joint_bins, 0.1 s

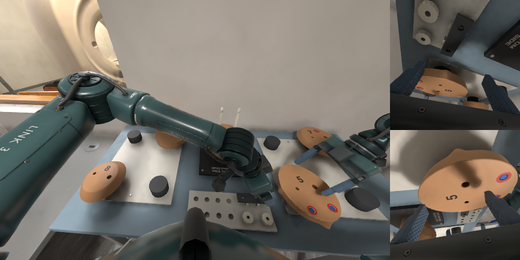R joints 105 93 -110 109 -60 82 -85, 331 -361 92, -8 53 -84, -99 -15 0, 95. L joints 98 -1 -102 108 -103 49 34, 306 -190 92, 8 -52 -85, 99 15 0, 95. Torso joints 329. Base. Head 0 40. Camera 114 -1 459, 76 0 -64, 0 -100 0

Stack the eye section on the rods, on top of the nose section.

128 128 128 128 128 128 128 220 128 128 128 128 128 128 128 221 128 129 118 125 128 128
